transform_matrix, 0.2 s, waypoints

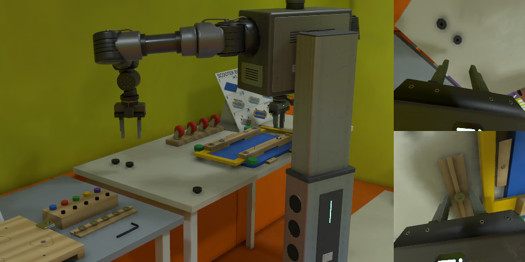R 540 -352 25, 0 0 -100, -35 94 0, 45. L 410 460 142, 0 0 -100, -53 -85 0, 49. Base. Camera -1431 1272 727, 83 -49 -28, -51 -86 0
right matrix: -0.936 -0.351 0.001 0.540 -0.351 0.936 -0.004 -0.352 0.000 -0.004 -1.000 0.025; gripper: 0.045
left matrix: 0.851 -0.525 0.001 0.410 -0.525 -0.851 -0.002 0.460 0.002 0.002 -1.000 0.142; gripper: 0.049
base: 0.000 0.000 0.000

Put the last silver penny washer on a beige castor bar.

right matrix: -0.936 -0.351 0.002 0.539 -0.351 0.936 -0.004 -0.353 0.000 -0.004 -1.000 0.025; gripper: 0.016
left matrix: 0.851 -0.525 0.001 0.410 -0.525 -0.851 -0.002 0.460 0.002 0.001 -1.000 0.142
